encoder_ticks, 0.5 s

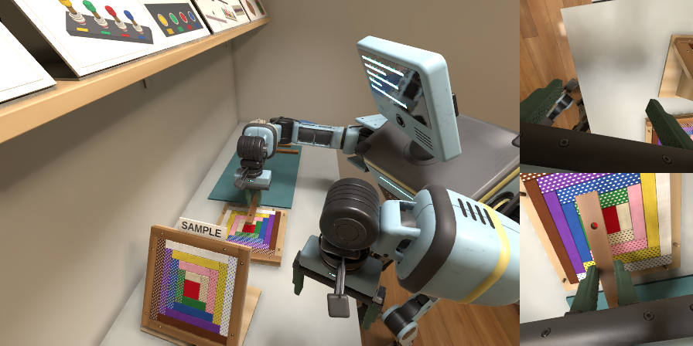R joints 128 44 -78 96 -87 104 -4, 553 -244 99, 0 -1 -100, 83 -55 1, 21. L joints 159 31 -106 77 -63 98 80, 580 209 226, 0 -1 -100, 60 -80 0, 110. Torso joints 262. Base. Camera 779 404 666, -30 -78 -55, -92 38 -3
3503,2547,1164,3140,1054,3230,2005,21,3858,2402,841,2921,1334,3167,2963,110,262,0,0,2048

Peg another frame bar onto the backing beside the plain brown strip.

3538,2420,1112,3147,1085,3184,2137,15,3855,2402,840,2923,1333,3164,2964,110,264,0,0,2048
